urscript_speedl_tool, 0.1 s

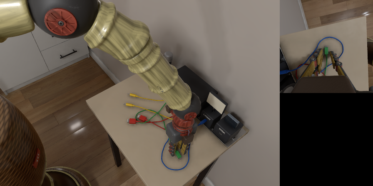R 132 801 366, 2 100 -3, -90 1 -44, 28. Camera 828, -1 78 63, 100 1 0

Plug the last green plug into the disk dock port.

speedl(in_tool([0.001, 0.002, 0.021, -0.03, -0.01, 0.01]), a=5)
rq_move(255)
